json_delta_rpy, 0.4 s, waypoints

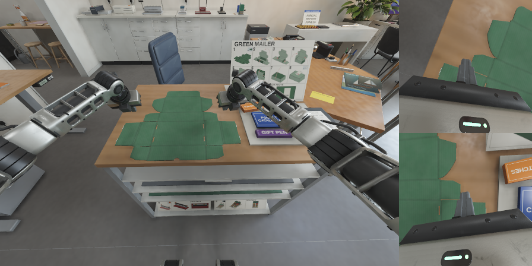R 644 -116 937, 52 12 -85, 23 -97 0, 0. L 635 298 935, 52 10 -85, 20 -98 0, 0. Base. Head 0 47. Camera 120 0 1328, 68 0 -73, 0 -100 0

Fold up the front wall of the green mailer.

{"right": {"position": {"x": 3.7, "y": -0.9, "z": -56.4}, "rotation": {"roll": 0.0, "pitch": -0.1, "yaw": 0.0}}, "left": {"position": {"x": 3.3, "y": -0.1, "z": -55.3}}, "head": {"pan": 0.0, "tilt": -0.1}}
